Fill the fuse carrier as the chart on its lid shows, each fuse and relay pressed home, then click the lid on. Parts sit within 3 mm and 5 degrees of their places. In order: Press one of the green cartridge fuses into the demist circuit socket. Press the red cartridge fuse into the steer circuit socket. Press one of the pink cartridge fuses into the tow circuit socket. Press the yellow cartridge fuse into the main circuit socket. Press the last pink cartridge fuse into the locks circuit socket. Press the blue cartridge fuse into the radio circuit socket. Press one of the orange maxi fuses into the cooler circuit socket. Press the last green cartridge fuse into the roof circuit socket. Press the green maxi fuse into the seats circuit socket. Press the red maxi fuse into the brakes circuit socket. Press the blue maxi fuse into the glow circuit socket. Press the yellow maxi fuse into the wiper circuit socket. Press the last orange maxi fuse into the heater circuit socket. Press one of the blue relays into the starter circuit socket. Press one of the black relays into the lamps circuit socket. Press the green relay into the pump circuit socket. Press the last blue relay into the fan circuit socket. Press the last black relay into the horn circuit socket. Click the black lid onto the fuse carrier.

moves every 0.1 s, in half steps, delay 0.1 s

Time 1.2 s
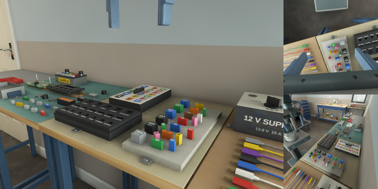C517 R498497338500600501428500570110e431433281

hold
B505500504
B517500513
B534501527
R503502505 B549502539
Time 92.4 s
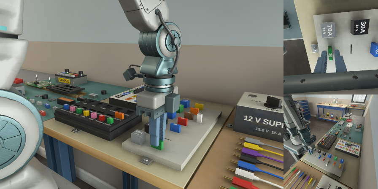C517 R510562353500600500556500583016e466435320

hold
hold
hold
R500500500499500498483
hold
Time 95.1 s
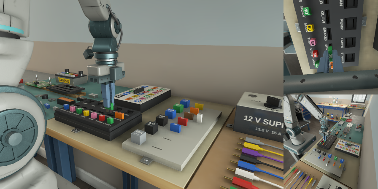C517 R475553392500600500556500583007e459436329

hold
hold
R500508500
R502514499
R502516499
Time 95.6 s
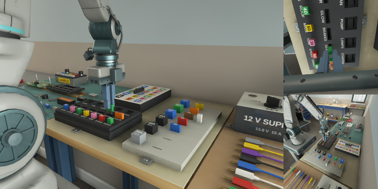C517 R475554392500600501556499583007e460436330

R500512500
R500510500
R500510500
hold
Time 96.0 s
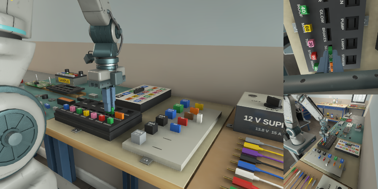C517 R475556392501600500556499583007e460437331

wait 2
R498502501
R497494499
hold
R500496500
R501506502
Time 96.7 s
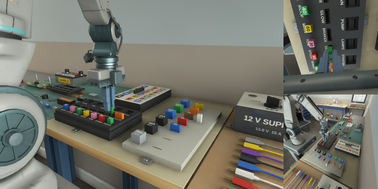C517 R475555392500600501556499583007e460437330

R501510502
R499510498
R500508500
hold
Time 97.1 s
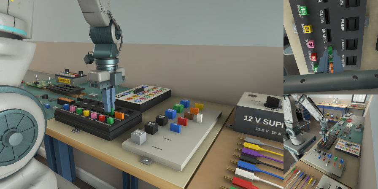C517 R475557392500600501556499583007e461437331

hold
hold
R501510497
R502518496
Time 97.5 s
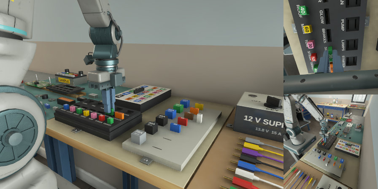C517 R475557392500600501556499583007e461437332

R502522496
R503526498498500501500
R503524498
R502524499
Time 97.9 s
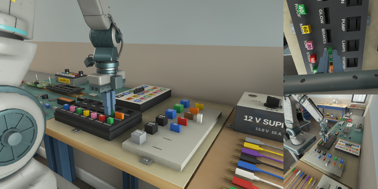C517 R475559392500600501556499583007e461437333

hold
hold
R501514497
R499506498500500500500
R499502498
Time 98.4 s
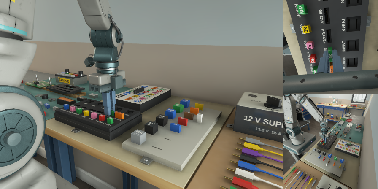C517 R475559392500600501556499583007e461437332

R500498500
hold
hold
R502498499500500500510
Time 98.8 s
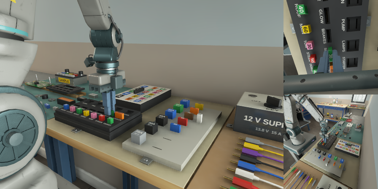C517 R475559392500600501556499583007e461437332

hold
hold
hold
R504470500
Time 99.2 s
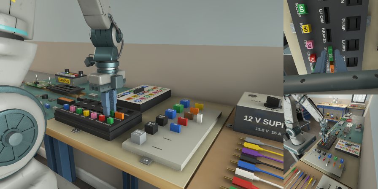C517 R475559392500600501556499583017e461437332

R515442498
R550440494
R584462490
R609484489
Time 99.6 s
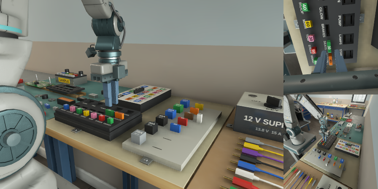C517 R481549391500600501556499583017e460436326

R614494488
R613502487
R614508488499500498500
R613514487
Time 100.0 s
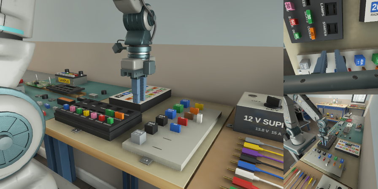C517 R504548389500600501556499583017e468438330

R609518489
R601524489
R585528491
R557530494
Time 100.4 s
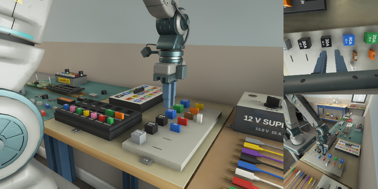C517 R525552386500600500556500583017e479442335

R531526498
R512516497
R506506499
hold
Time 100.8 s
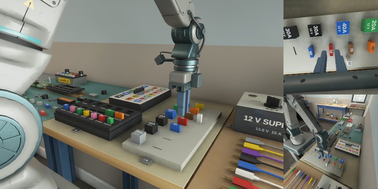C517 R531556386501600500556499583017e482444337

hold
hold
R498518501
R498534501
R498536501498500501500
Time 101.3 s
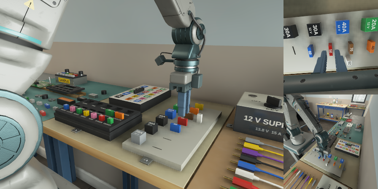C517 R531558386501600500556499583017e483445338

R500522500
R500510500
hold
hold
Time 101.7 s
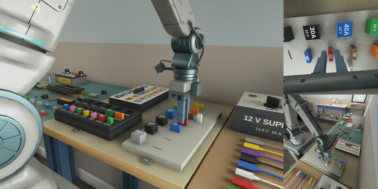C517 R531563386501600500556500583017e485446340

hold
R499500498500500500482
hold
hold
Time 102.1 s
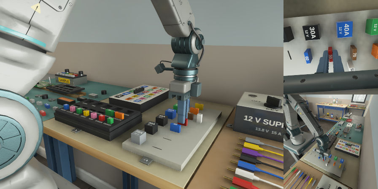C517 R531563386501600500556500583007e485446340

hold
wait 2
R498470501
R492436502
R473412505
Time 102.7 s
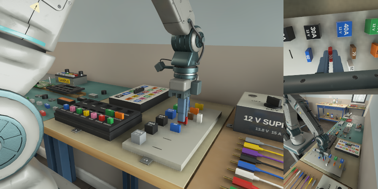C517 R531557386501600500556500583007e482444337

R451412508
R431422513
R419432516
R410446516
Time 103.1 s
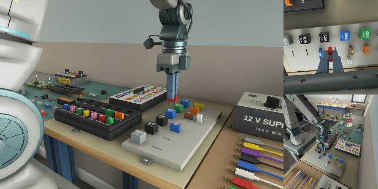C517 R518541388501600500556500583007e470438330

R404454518
R399464518
R397472519
R395482518
